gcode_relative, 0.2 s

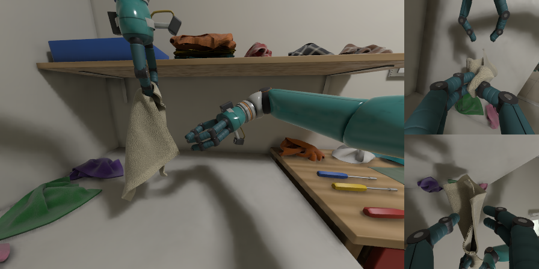R 534 46 968, -30 87 -40, -95 -32 2, 40, tips 0 -29 145, 12 28 147, -12 28 147. L 516 141 1090, 20 -1 -98, -95 -23 -19, 0, tips 0 7 145, 12 -3 146, -12 -6 146. Base. Head 3 17. Camera 202 5 1084, 95 5 -30, 5 -100 0

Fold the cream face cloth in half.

T1 G91 G1 X-3.6 Y8.8 Z-4.5 A0.1 B-1.3 C-0.4 S40.1
T2 G91 G1 X0.0 Y0.0 Z0.0 A0.0 B0.0 C0.0 S0.4
